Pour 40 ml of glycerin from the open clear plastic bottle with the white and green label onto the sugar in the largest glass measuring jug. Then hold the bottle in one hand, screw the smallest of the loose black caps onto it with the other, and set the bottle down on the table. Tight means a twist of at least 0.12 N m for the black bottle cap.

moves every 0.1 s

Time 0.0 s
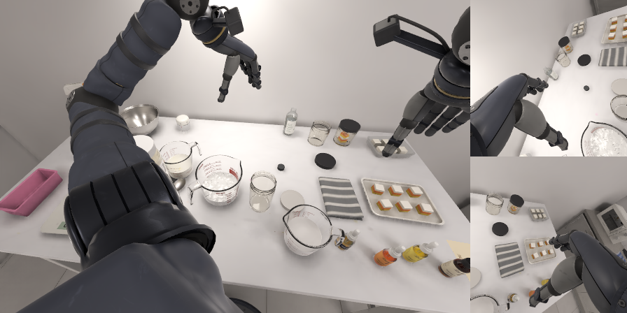C545 R577558323500600500579500562096t515488623i521606624m504606625r487607622l472604602e597517236 L502558369500600500421500439096t515512623i521394624m504394625r487393622l472396602e419558348

hold
R500498500 L500498500
R500492500e500492500 L500492500e500492500
R500484500e500483500 L500483499e500484500
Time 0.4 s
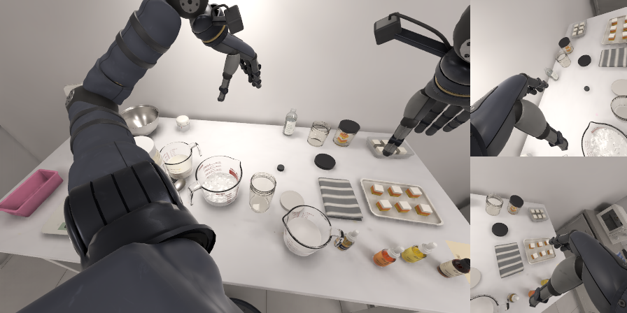C545 R577557323500600500579500562096t515488623i521606624m504606625r487607622l472604602e597518236 L502557369500600500421500439096t515512623i521394624m504394625r487393622l472396602e419558348

R500477499e500478500 L500477499e500477500
R500473499e499477500 L500473499e500474500
R500475499e499477500 L500475500e500476500
R500478500e500478500 L500478500e500479500
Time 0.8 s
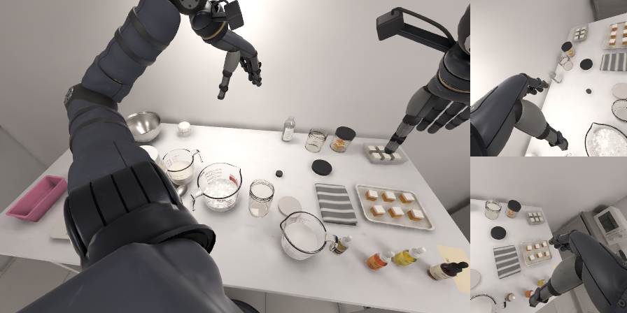C545 R577556323500600500579500562096t515488623i521606624m504606625r487607622l472604602e597517236 L502556369500600500421500438096t515512623i521394624m504394625r487393622l472396602e419557349

R500479500e500479500 L500480500e500480500
R500480500e500480500 L500480500e500480500
R500481499e500480500 L500481500e500481500
R500481499e500480500 L500481499e500481500
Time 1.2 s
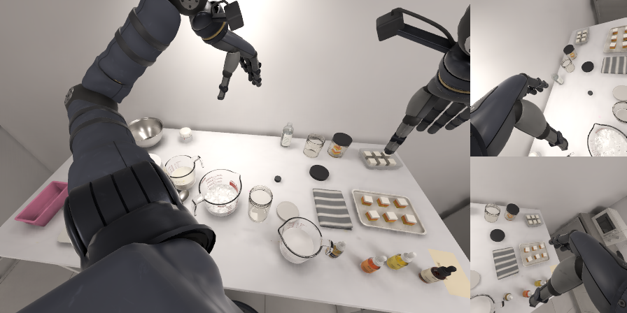C545 R577556323500600500579500562096t515488623i521606624m504606625r487607622l472604602e597517236 L502556369500600500421500438096t515512623i521394624m504394625r487393622l472396602e419557348

R500485500e501482501 L500485499e500485499
R500493500e501490501 L500492500
hold
hold
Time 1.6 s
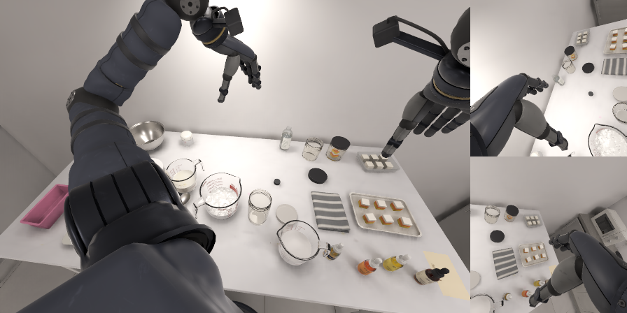C545 R577558323500600500579500562096t515488623i521606624m504606625r487607622l472604602e597517236 L502558369500600500421500439096t515512623i521394624m504394625r487393622l472396602e419558348

hold
hold
hold
hold
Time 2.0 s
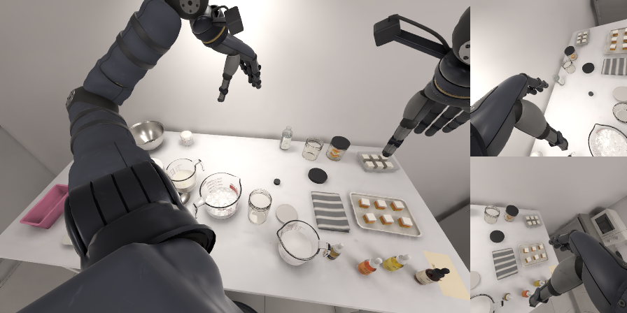C545 R577558323500600500579500562096t515488623i521606624m504606625r487607622l472604602e597517236 L502557369500600500421500438096t515512623i521394624m504394625r487393622l472396602e419558348

Ri501500500m501500500r500484501l500495502
Ri502500500r500456492l502471507
Ri502500500m502500500r502438465l506442491
Rr503453448l507442463
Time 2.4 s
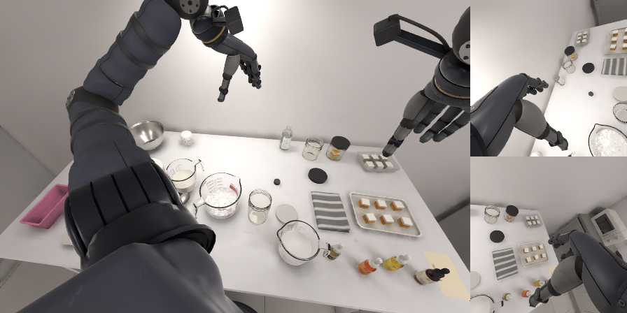C545 R577558323500600500579500562096t515488623i523605624m506606625r488549601l475557603e597517236 L502557369500600500421500438096t515512623i521394624m504394625r487393622l472396602e419558348

Rr502479458l505468455
Rl501493470
Rl500500490
Rt500502501i500496501m500498500r500500496l500500494 Lt500498501i500502501m500502500r500503500l500502501
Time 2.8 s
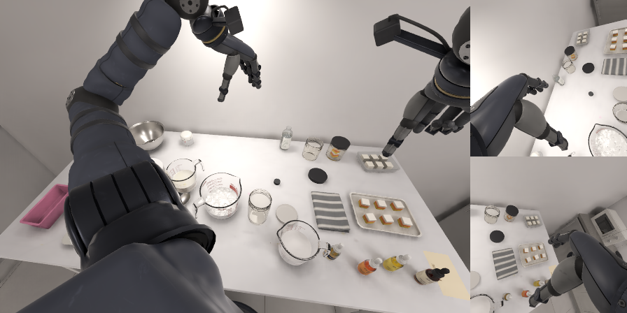C545 R577558323500600500579500562096t515488623i523605624m506606625r490540570l479538564e597517236 L502557369500600500421500438096t515512623i521394624m504394625r487393622l472396602e419558348

Rt500511501i500486501m500489500 L501504502500502500500t500496501i500505501m500505500r500505500l500503502
Rt500511501i501486501m500488500 L503508504500504500500t500493501i500507501m500507500r500507500l500505503
Rt500513501i501489500m500488500 L505516509500508500500t500493501i500512500m500512500r500512500l500507503
Rt500512500i500489500m500488500 L508524514500512500500t500492500i500507500m500512500r500512500l501509504
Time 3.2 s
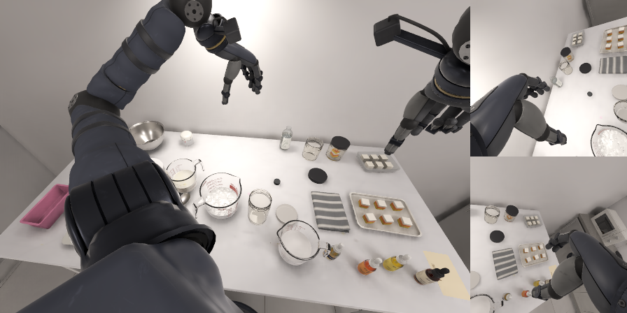C545 R577558323500600500579500562075t515501625i524589626m506593625r490540567l478539559e597517237 L503562372500600500416500446084t515504625i521406625m504404625r488405622l472403606e419560348

Rt500512500i500489500m500488500 L510531519500515500500t500488500i500511500m500512500r500512500l501508503
Rt500507500i500501500m500492500 L512535522500517500500t500489500i500507500m500506500r500505500l500510503
Rt500507500i500498500r500501499 L513538522500518500500t500490500i500505500m500505500r500505500
Rt499500500m500498500 L513539521500519499500t500496500i500504500m500505500r500505500l500507501
